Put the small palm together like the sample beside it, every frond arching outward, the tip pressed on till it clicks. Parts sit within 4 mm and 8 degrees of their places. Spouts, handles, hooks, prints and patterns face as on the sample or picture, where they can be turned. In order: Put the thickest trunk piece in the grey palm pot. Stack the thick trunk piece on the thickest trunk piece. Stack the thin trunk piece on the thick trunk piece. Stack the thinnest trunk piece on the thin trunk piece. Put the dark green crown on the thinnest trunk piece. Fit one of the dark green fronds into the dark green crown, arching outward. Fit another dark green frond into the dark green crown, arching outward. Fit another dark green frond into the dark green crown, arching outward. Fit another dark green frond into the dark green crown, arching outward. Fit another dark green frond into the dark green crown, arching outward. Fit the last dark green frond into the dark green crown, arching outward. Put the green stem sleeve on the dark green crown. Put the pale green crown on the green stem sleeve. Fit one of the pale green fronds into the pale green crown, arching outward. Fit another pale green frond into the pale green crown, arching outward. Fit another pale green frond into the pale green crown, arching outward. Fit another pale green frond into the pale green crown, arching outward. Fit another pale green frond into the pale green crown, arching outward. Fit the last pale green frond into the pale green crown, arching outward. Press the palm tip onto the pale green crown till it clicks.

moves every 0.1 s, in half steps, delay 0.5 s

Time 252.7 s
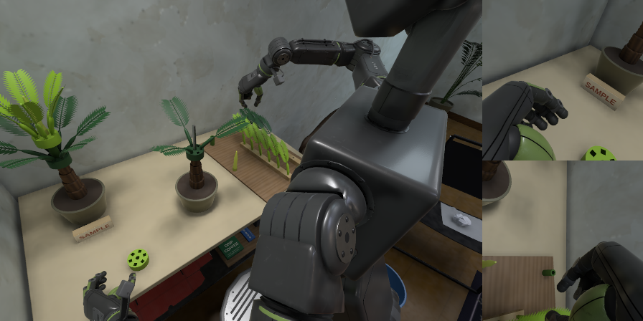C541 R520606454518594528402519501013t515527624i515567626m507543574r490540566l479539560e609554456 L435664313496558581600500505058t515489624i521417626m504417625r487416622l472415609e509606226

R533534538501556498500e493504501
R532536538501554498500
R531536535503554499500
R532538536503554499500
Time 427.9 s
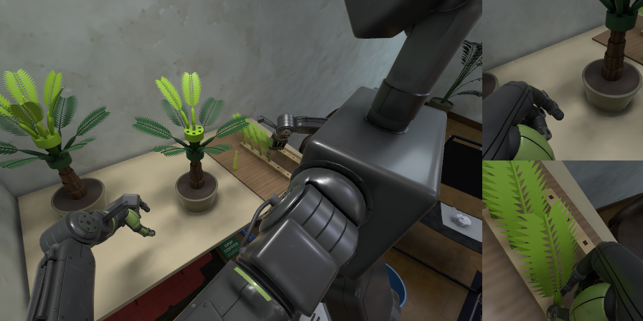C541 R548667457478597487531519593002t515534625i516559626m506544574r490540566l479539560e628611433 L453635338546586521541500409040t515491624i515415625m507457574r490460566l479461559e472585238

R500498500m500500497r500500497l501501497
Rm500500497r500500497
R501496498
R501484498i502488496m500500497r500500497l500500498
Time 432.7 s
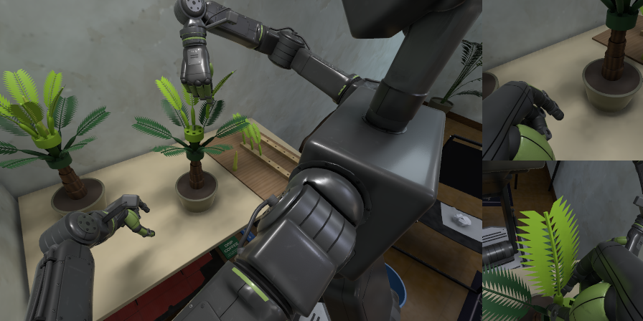C541 R484577399520596519504518402001t515535624i516557625m506545563r490543556l478541551e540549435 L453635337546586521541500409040t515491624i515415625m507457574r490460566l479461559e472584238

hold
hold
R504500500500498500500
R509506500t501514495i502487495
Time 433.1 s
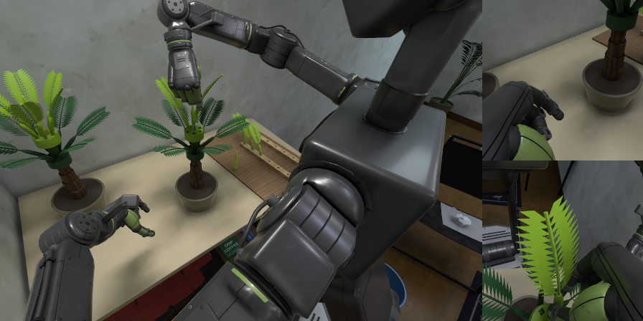C541 R479578395518596520512518402001t515535624i516557625m506545563r490543556l478541551e533547426 L453635337546586521541500409040t515491624i515415625m507457574r490460566l479461559e472584238

R515518500502500496500
R514526502502500496500i502486495
R510530502t502514495
R506522501501500498500
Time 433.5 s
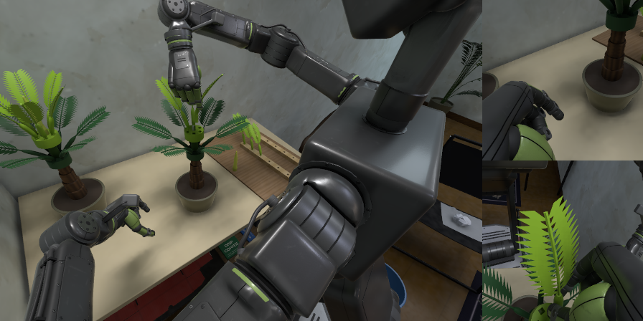C541 R479578395518596520512518402001t515535624i516557625m506545563r490543556l478541551e533546426 L453635338546586521541500409040t515491624i515415625m507457574r490460566l479461559e472584238

R504510500
hold
hold
hold
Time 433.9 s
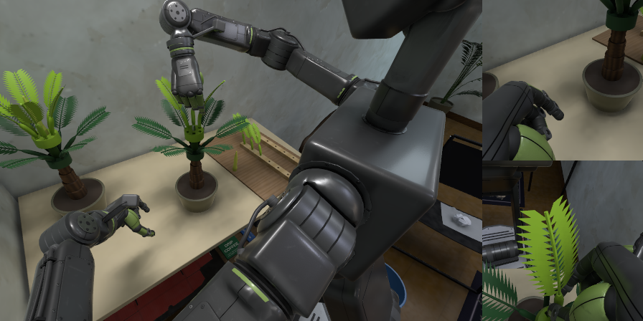C541 R481582395519596521513519403000t515536624i516557625m506545563r490543556l478541551e534548428 L453635338546586521542500409040t515491624i515415625m507457574r490460566l479461559e472584238

hold
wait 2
R504498502
hold
hold
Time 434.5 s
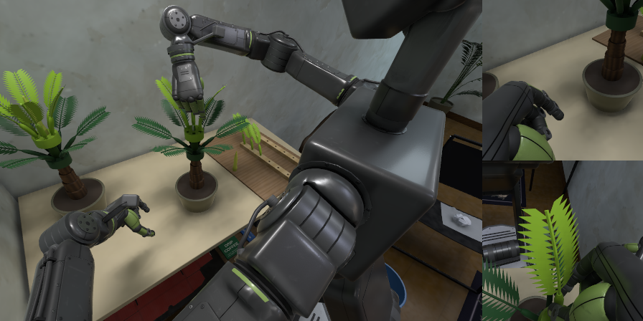C541 R481585395520596521514519403000t515536624i516557626m506545563r490543556l478541551e534550429 L453635337546586521542500409040t515491624i515415625m507457574r490460566l479461559e472584238

R504498500
hold
R504500502497500501500
R504502502496502500500
R504504502
R504508502
R504508500
R504508500501500503500
R504506500
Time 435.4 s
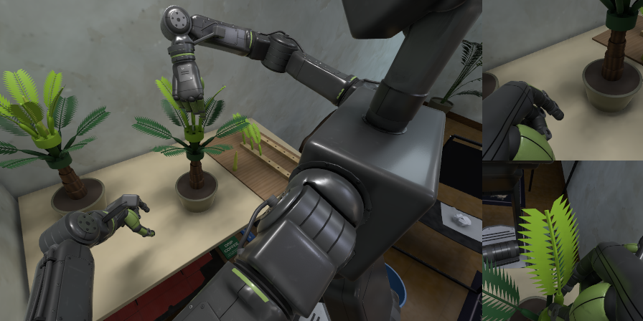C541 R481585395520596520513518402000t515536624i516557626m506545563r490543556l478541551e534550429 L453635337546586521541500409040t515491624i515415625m507457574r490460566l479461559e472584238

R504506500502500501500
hold
hold
R501502503
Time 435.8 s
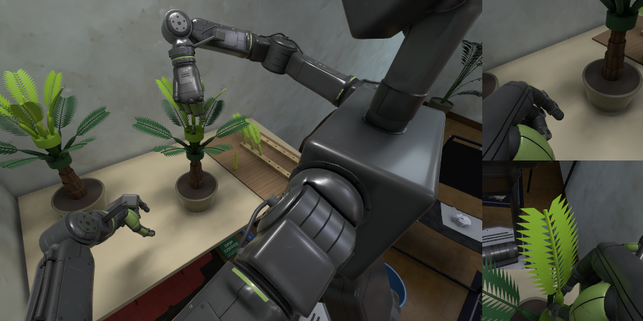C541 R481587395520596519513517402000t515536624i516557626m506545563r490543556l478541551e535552430 L453635338546586521541500409040t515491624i515415625m507457574r490460566l479461559e472584238

hold
Rt501515495i503483494
R502506501t501517494i503482493
R502510501
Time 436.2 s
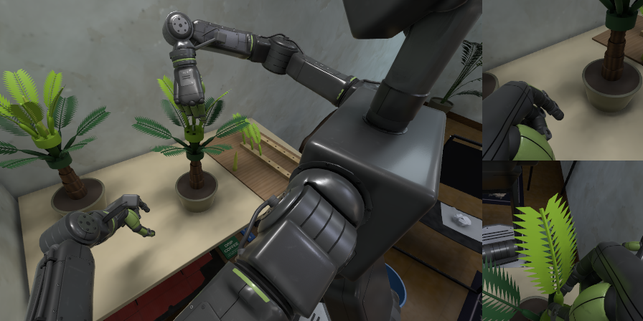C541 R482588395520596520513518402000t516536624i516557626m506545563r490543556l478541551e535552430 L453635337546586521542500409040t515491624i515415625m507457574r490460566l479461559e472584238

R502514501
R502518501
R502518501
R501518503
